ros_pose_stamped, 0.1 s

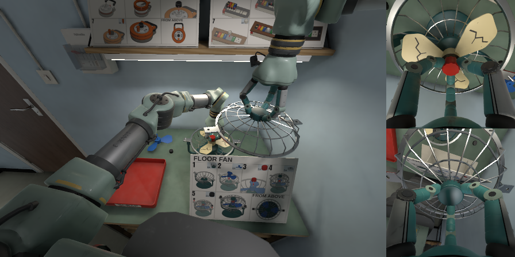R 466 -102 1330, 0 -1 -100, -6 -100 1, 41, tips 0 -28 146, 25 14 145, -25 15 146. L 627 26 1036, 0 0 -100, -84 54 0, 25, tips 0 21 145, 17 -10 145, -18 -10 145. Base. Head 13 41. Camera 111 18 1541, 74 17 -66, 22 -98 0
right_pose: {position: {x: 0.4662, y: -0.1020, z: 1.3301}, orientation: {x: 1.000, y: -0.031, z: 0.000, w: 0.003}}
right_gripper: {position: 0.0409}
right_thumb: {thumb_x: 0.0000, thumb_y: -0.0281, thumb_z: 0.1457}
right_index: {index_x: 0.0249, index_y: 0.0143, index_z: 0.1454}
right_middle: {middle_x: -0.0245, middle_y: 0.0147, middle_z: 0.1455}
left_pose: {position: {x: 0.6274, y: 0.0259, z: 1.0361}, orientation: {x: 0.478, y: -0.878, z: 0.000, w: 0.002}}
left_gripper: {position: 0.0252}
left_thumb: {thumb_x: 0.0000, thumb_y: 0.0207, thumb_z: 0.1451}
left_index: {index_x: 0.0170, index_y: -0.0104, index_z: 0.1447}
left_middle: {middle_x: -0.0184, middle_y: -0.0104, middle_z: 0.1447}
base: {forward: 0.0000, left: 0.0000, turn_left: 0.000}
head: {pan: 0.223, tilt: 0.711}

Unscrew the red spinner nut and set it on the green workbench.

right_pose: {position: {x: 0.4661, y: -0.1020, z: 1.3308}, orientation: {x: 1.000, y: -0.031, z: 0.000, w: 0.003}}
right_gripper: {position: 0.0259}
right_thumb: {thumb_x: 0.0000, thumb_y: -0.0011, thumb_z: 0.1318}
right_index: {index_x: -0.0077, index_y: -0.0056, index_z: 0.1239}
right_middle: {middle_x: 0.0085, middle_y: -0.0062, middle_z: 0.1236}
left_pose: {position: {x: 0.6279, y: 0.0262, z: 1.0381}, orientation: {x: 0.494, y: -0.869, z: 0.001, w: 0.002}}
left_gripper: {position: 0.0200}
left_thumb: {thumb_x: 0.0000, thumb_y: 0.0208, thumb_z: 0.1451}
left_index: {index_x: 0.0170, index_y: -0.0109, index_z: 0.1447}
left_middle: {middle_x: -0.0184, middle_y: -0.0109, middle_z: 0.1447}
base: {forward: -0.0002, left: 0.0001, turn_left: 0.000}
head: {pan: 0.221, tilt: 0.710}
